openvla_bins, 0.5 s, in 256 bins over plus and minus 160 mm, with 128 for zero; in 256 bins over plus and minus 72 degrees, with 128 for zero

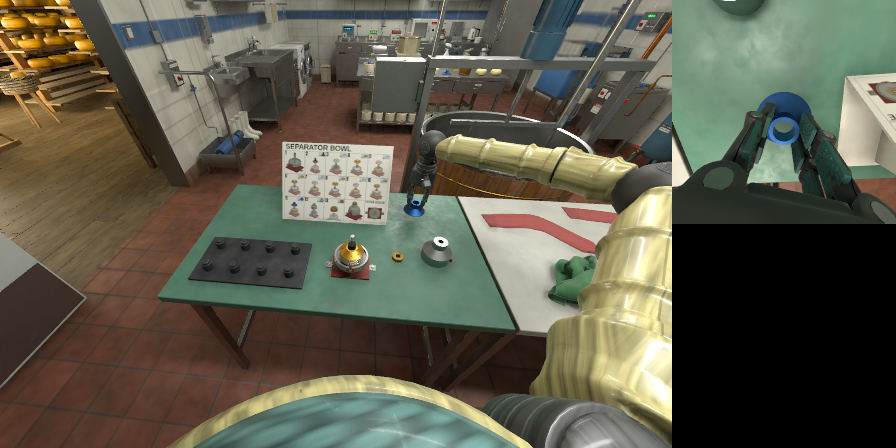R 310 -85 929, 1 74 68, -90 -29 32, 33. Head -16 42. Camera 654, 0 -74 -68

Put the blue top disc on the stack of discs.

61 146 61 128 128 128 53 128 128
